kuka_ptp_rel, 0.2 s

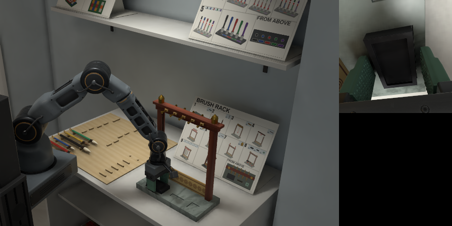R joints 63 47 99 0 34 43, 272 -421 43, 0 0 -100, -96 28 0, 63. Torso joints 496. Base. Camera -915 -1003 986, 82 37 -43, 42 -91 2

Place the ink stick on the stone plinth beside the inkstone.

PTP_REL {A1 -0.63, A2 -4.81, A3 5.64, A4 0.56, A5 -1.86, A6 -0.33}
GRIP(27.5)
